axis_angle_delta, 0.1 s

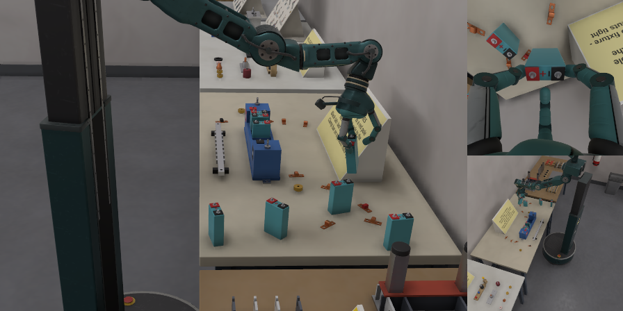R 634 98 183, 21 12 -97, 60 77 22, 48, tips 0 -39 153, 34 20 153, -16 9 147. Base. Camera 495 -1419 856, -12 89 -44, 99 15 3

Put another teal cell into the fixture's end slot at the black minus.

position: -2.6 3.2 0.3; rotation: -0.23 0.17 0.96 23.5; gripper: 3.5; thumb: 0.0 1.5 -0.4; index: -1.9 -1.1 -0.6; middle: -0.2 0.2 0.1
